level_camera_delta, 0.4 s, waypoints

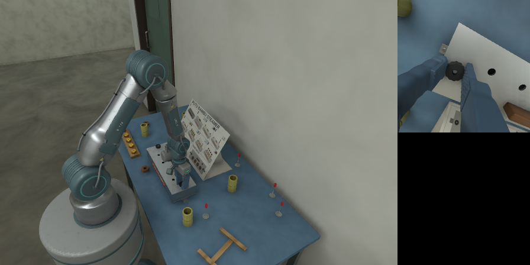R -81 919 826, -1 100 -1, -63 0 78, 27. Base. Camera 1009, 1 60 80, 100 -1 0

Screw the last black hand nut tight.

R512500503501598499473 B500500500
